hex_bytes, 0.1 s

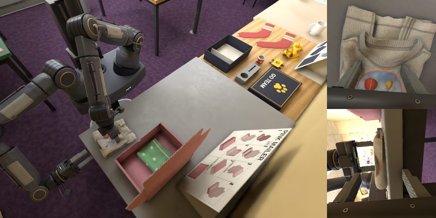R -350 820 268, 73 0 69, -1 100 0, 75. L -241 810 369, 0 100 0, 69 0 -72, 70. Base. Camera 832, 1 83 55, 100 -2 0

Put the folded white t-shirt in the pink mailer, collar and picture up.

8008008008008008005187C28028008128037C55DD800800800
